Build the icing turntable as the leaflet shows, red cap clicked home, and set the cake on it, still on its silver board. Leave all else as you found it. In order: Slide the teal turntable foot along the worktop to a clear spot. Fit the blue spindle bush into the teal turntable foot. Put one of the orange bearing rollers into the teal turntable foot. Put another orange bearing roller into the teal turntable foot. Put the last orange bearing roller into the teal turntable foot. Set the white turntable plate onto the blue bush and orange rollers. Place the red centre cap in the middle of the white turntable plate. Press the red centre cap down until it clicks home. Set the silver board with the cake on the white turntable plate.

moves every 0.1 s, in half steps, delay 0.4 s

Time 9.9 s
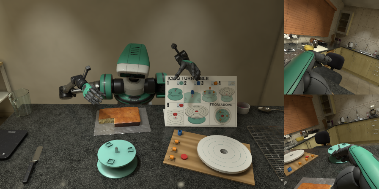C529 R443654527584551483500468405096t515488623i521606624m504606625r487607622l472604602e358691609 L557614506460545420428538558096t515512623i521394624m504394625r487393622l472396602e602673579

hold
Le508492513
L499498502e518478533
Le522472544
Le521468545
Re499494504 Le517470545
Le512468544
Le510476537
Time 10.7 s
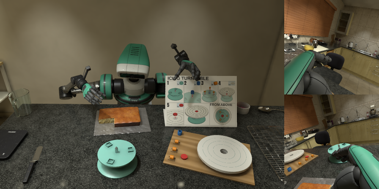C529 R443654527584551483500468405096t515488623i521606624m504606625r487607622l472604602e358691609 L557614506460545420428538558096t515512623i521394624m504394625r487393622l472396602e605669584

R500496500 Le507474535
Le505476531
Re501506496 Le503476532
L499498502498500499500e502476531
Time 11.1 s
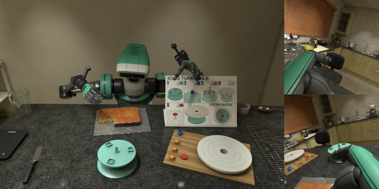C529 R443654527584551483500468405096t515488623i521606624m504606625r487607622l472604602e358690610 L557614506459545421428538558096t515512623i521394624m504394625r487393622l472396602e607663592

L500500500e501480528
Le500478527
L502498501e499480524
hold
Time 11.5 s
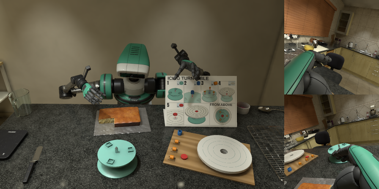C529 R443654527584551483500468405096t515488623i521606624m504606625r487607622l472604602e358691609 L557614506459545421428538558096t515512623i521394624m504394625r487393622l472396602e608658599

hold
hold
hold
hold
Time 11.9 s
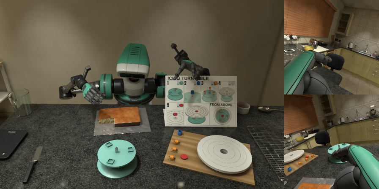C529 R443654527584551483500468405096t515488623i521606624m504606625r487607622l472604602e358691609 L557614506459545420428538558096t515512623i521394624m504394625r487393622l472396602e608655604

hold
R500492503 L500494503
R500484503e500488500 L499484504e499492492
R499472504e500478503 L500470507e499484492
R499462504497500500500e501464508 L500460507e499472494
R499458504e500454513 L501456506e498464499
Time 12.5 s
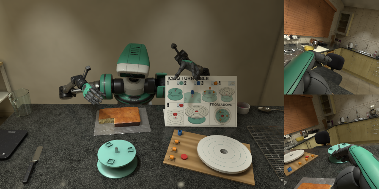C529 R443653527584551483500468405096t515488623i521606624m504606625r487607622l472604602e358691609 L557614506459545421428538558096t515512623i521394624m504394625r487393622l472396602e608655603

R500448503e499442514 L500450503e497454500
R500444503500500500500e498434513 L500444503e496450502
R500442503e499430512 L499442502497500500500e494452498
R500446500e498432513 L500444500e494452498
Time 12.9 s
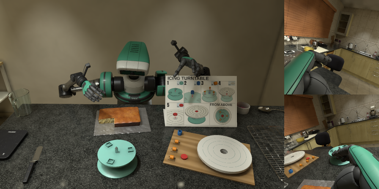C529 R443647528584551482500467405096t515488623i521606624m504606625r487607622l472604602e359684610 L557608507459545420428538558096t515512623i521394624m504394625r487393622l472396602e608650602

R500450500e499436514 L501452498e496452505
R500452500e499436514 L500452500e495450506
R500452500e498434516 L500454500e495450504
R500452500e498434516 L498452499e495450504
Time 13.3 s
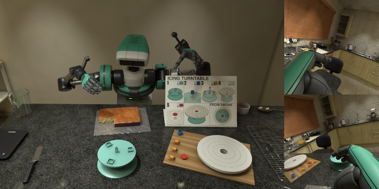C529 R443636529584551482500467406096t515488623i521606624m504606625r487607622l472604602e358670613 L557596508459544420428539558096t515512623i521394624m504394625r487393622l472396602e607640602

R500456500e498434516 L498454499e495452504
R500454500e498434516 L500452500e495452504
R500454500e498432516 L501454498e495454504
R500452500e499430514 L501454498e493454502
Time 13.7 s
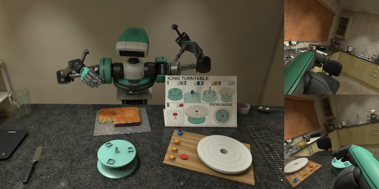C529 R443626529584551482500467406096t515488623i521606624m504606625r487607622l472604602e358656616 L557586508459544420428539558096t515512623i521394624m504394625r487393622l472396602e606630603

R498456499e499432514 L500458500e493456502
R500460497e498436513 L500460500502500501500e494460501
R501462498e499440512 L500462497e494462501
R500462500e499440512 L500462497e494464498
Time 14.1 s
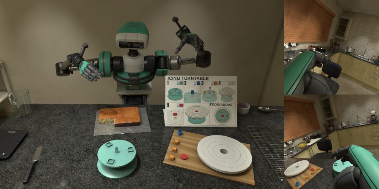C529 R443615529584551482500467406096t515488623i521606624m504606625r487607622l472604602e358642619 L557575508459544420428539558096t515512623i521394624m504394625r487393622l472396602e605621604

R498460499e499434514 L500460500e494464498
R498458499e499428514 L500458500e494462498
R500456500e501422516 L500456500e494460498
R500454500e501416516 L500454497e492458497
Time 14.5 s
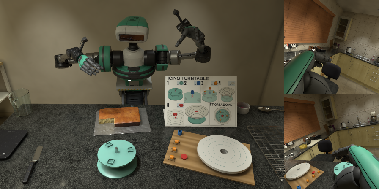C529 R443607528584551482500467406096t515488623i521606624m504606625r487607622l472604602e358630621 L557567507459544420428538558096t515512623i521394624m504394625r487393622l472396602e604613604

R498452499e503414517 L500454497e491460496
R500460497503500500500e503426512 L500462497e494466495
R500466497e503438510 L501468498e495472494
R500466497e501442508 L501464498e493472492
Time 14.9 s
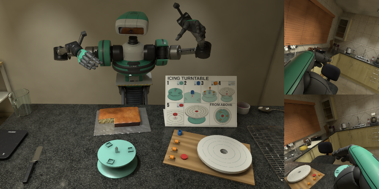C529 R443599528584551482500467406096t515488623i521606624m504606625r487607622l472604602e358614625 L557559507459544420428538558096t515512623i521394624m504394625r487393622l472396602e603605604

R498464499e501442508 L500464497501500498500e492470494
R500470500500502500500e501446506 L500470497e494472495
R500480500e502464501 L501480498502500501500e492486494
R501488498 L501490498e492500487
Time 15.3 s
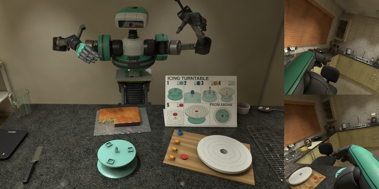C529 R443590528584551483500468405096t515488623i521606624m504606625r487607622l472604602e358600627 L557551507459544420428538558096t515512623i521394624m504394625r487393622l472396602e601599603

Le492510487
hold
hold
hold
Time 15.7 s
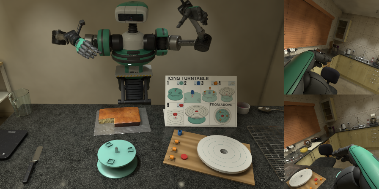C529 R443586528584551483500468405096t515488623i521606624m504606625r487607622l472604602e358592628 L557546506459545421428538558096t515512623i521394624m504394625r487393622l472396602e600596601

hold
hold
Ri499500500m500495500r500499500
Ri497500500m500471496r500482501l500495503
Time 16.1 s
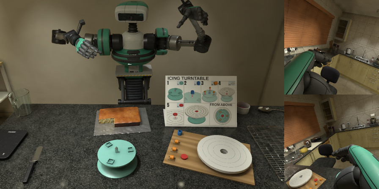C529 R443586527584551482499468405096t515488623i521606624m504606625r487607622l472604602e358592628 L557547506459545421428538558096t515512623i521394624m504394625r487393622l472396602e599597600

Ri495500500m501447477r501452490l503467506
Rm502448460r502438461l507440489
Ri497500500m502470456r502457449l507443460
Rm501490472r501483462l502472455
